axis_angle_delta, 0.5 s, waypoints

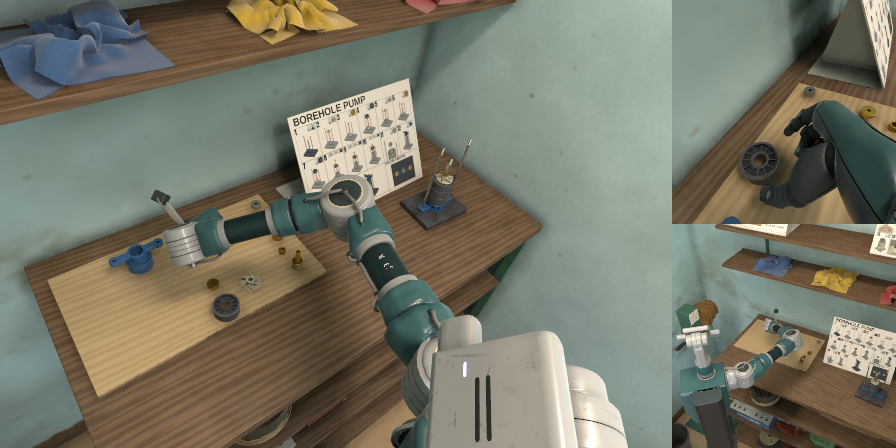R 598 -540 70, 55 -32 -77, -50 -87 0, 46, tips 15 5 125, 15 89 126, 6 44 74, -10 40 66, -22 40 59. Base. Camera 226 129 886, 4 -69 -72, -98 -18 12

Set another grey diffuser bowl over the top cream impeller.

position: 2.2 -1.5 -3.6; rotation: -0.24 -0.62 -0.75 0.7; gripper: 4.6; thumb: 0.0 0.0 0.0; index: 0.0 0.0 0.0; middle: 0.0 0.0 0.0; ring: 0.0 0.0 0.0; little: 0.0 0.0 0.0
base: 0.0 0.0 0.0
